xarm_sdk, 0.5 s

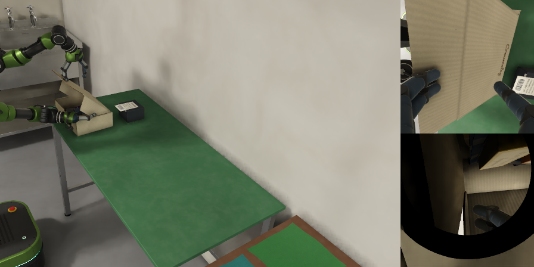R 595 -149 109, 100 5 -8, -5 100 0, 19, tips 0 -19 146, 12 17 147, -12 17 147. L 568 -24 276, -5 0 -100, 100 6 -5, 80, tips 0 49 145, 12 -48 147, -12 -48 147. Base. Camera -20 -1814 1071, 54 66 -52, 80 -59 9
right.set_servo_cartesian([594.7, -149.1, 109.4, -179.2, 85.1, -176.3])
right.set_gripper_position(127)
right.move_thumb(0.0, -18.8, 145.8)
right.move_index(11.5, 16.8, 146.7)
right.move_middle(-11.5, 17.4, 146.5)
left.set_servo_cartesian([568.4, -24.1, 275.6, -177.2, -0.1, 93.2])
left.set_gripper_position(539)
left.move_thumb(0.0, 49.3, 145.3)
left.move_index(11.5, -47.9, 146.6)
left.move_middle(-11.5, -47.6, 146.7)
base.move(0.0, 0.0, 0.0)

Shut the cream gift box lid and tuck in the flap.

right.set_servo_cartesian([594.8, -148.3, 103.6, -178.9, 85.1, -176.0])
right.move_thumb(0.0, -18.7, 145.8)
right.move_index(11.5, 17.2, 146.9)
right.move_middle(-11.5, 17.5, 146.5)
left.set_servo_cartesian([568.4, -24.1, 275.4, -177.4, -0.1, 93.1])
left.set_gripper_position(546)
left.move_thumb(0.0, 49.4, 145.2)
left.move_index(11.5, -49.9, 146.6)
left.move_middle(-11.5, -46.8, 147.1)
base.move(0.0, 0.2, 0.0)
